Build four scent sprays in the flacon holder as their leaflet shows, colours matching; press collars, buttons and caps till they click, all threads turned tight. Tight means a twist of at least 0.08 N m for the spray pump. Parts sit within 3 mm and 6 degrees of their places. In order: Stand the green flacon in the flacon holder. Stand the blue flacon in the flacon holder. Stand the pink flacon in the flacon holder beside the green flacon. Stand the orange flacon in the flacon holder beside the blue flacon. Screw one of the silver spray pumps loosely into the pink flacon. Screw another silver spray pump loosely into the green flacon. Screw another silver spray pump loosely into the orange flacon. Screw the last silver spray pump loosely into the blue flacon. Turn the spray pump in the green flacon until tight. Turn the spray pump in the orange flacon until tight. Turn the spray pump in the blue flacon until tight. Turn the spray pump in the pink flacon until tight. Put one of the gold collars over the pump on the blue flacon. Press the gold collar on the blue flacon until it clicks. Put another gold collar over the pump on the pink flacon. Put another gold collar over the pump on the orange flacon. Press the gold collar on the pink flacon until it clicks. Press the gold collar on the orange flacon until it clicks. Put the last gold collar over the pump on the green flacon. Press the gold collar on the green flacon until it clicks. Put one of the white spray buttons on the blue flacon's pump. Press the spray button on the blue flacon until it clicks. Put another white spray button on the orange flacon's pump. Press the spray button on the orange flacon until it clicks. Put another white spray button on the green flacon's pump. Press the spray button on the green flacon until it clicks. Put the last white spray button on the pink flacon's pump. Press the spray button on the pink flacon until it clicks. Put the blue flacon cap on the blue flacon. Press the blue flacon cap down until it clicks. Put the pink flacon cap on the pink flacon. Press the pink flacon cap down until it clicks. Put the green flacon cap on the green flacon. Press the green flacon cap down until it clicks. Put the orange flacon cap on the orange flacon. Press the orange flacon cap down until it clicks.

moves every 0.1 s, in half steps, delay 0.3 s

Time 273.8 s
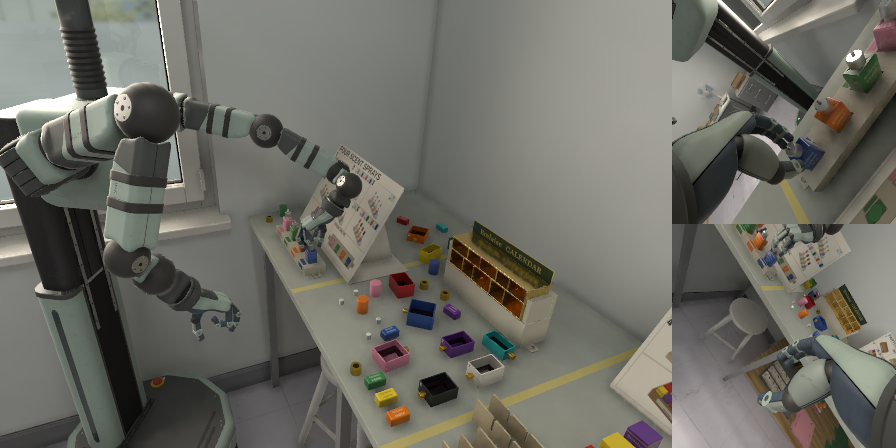C527 R443653427500600500582500557048t513509605i520569605m506570605r492533555e429542419 L487658525500600500594500533028t513482605i520441605m505441605r491467555e453583549

L494498503500406500500t500499500
L496496502500420500500
L498498502500436500500
L498500502500462498500
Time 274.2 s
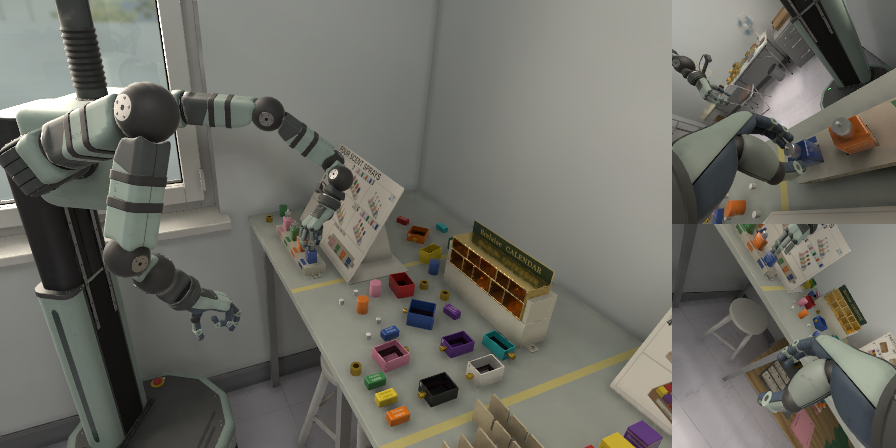C527 R443653427500600500582500557048t513509605i520569605m506570605r492533555e429542419 L486658525500600500556500583028t513481604i520441605m505441605r491466555e454569551

hold
L498500500500498500500
L498498500
hold
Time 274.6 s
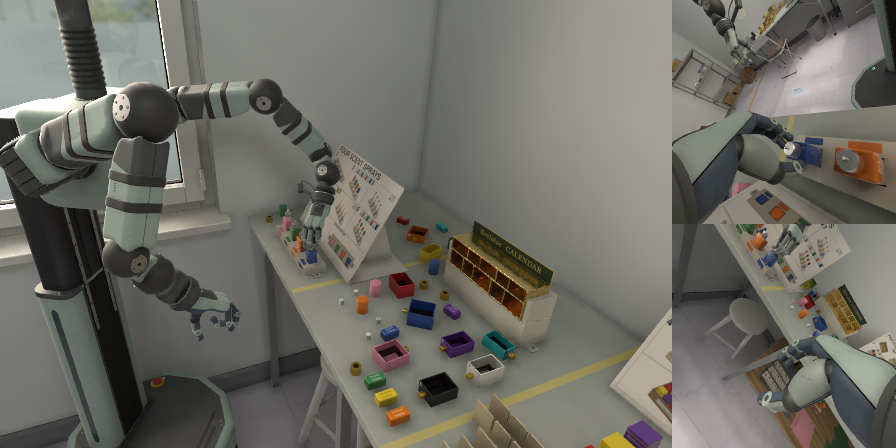C527 R442653427500600500582500557048t513509605i520569605m506570605r492533555e429542419 L486658526500600500528500596027t513481604i520441605m505441605r491466555e453561550

hold
L496498500
hold
L496498498
L496498496
hold
